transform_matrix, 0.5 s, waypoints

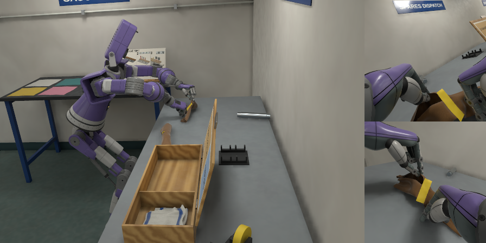R 526 -25 873, 0 38 -93, 99 12 5, 0, tips 8 55 120, 19 38 120, 6 48 65, -10 43 56. L 597 42 950, 39 -41 -83, -80 30 -52, 0, tips 13 -41 125, 17 -52 126, 6 -45 63, -10 -43 56. Base. Camera 795 -2041 1628, -12 92 -37, 99 11 -6
right matrix: -0.131 0.991 -0.001 0.526 0.918 0.121 0.378 -0.025 0.375 0.049 -0.926 0.873; gripper: 0.000; thumb: 0.008 0.055 0.120; index: 0.019 0.038 0.120; middle: 0.006 0.048 0.065; ring: -0.010 0.043 0.056
left matrix: -0.462 -0.797 0.388 0.597 -0.862 0.302 -0.406 0.042 0.206 -0.523 -0.827 0.950; gripper: 0.000; thumb: 0.013 -0.041 0.125; index: 0.017 -0.052 0.126; middle: 0.006 -0.045 0.063; ring: -0.010 -0.043 0.056
base: 0.000 0.000 0.000

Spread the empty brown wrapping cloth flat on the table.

right matrix: -0.129 0.992 -0.003 0.527 0.918 0.120 0.379 -0.032 0.376 0.046 -0.925 0.898; thumb: 0.017 0.068 0.113; index: 0.021 0.027 0.115; middle: 0.006 0.047 0.064; ring: -0.010 0.044 0.055
left matrix: -0.463 -0.797 0.388 0.597 -0.862 0.303 -0.406 0.042 0.206 -0.522 -0.828 0.950; thumb: 0.019 -0.075 0.108; index: 0.023 -0.018 0.107; middle: 0.006 -0.045 0.062
